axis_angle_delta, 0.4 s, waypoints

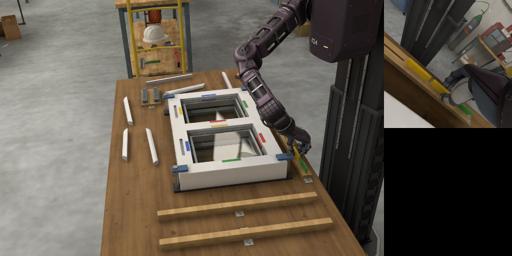R 286 147 875, 0 0 -100, -97 24 0, 12, tips 13 27 104, 20 52 105, 5 51 105, -8 34 55, -18 33 50. Base. Camera 992 1082 1675, -29 -80 -52, -93 37 -5

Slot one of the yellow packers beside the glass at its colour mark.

position: 0.0 0.0 0.0; gripper: 0.0; thumb: 0.0 0.5 0.0; index: 0.0 -0.9 0.0; middle: 0.0 -0.8 0.0; ring: 0.0 0.0 0.0; little: 0.0 0.0 0.0
base: 0.0 0.0 0.0
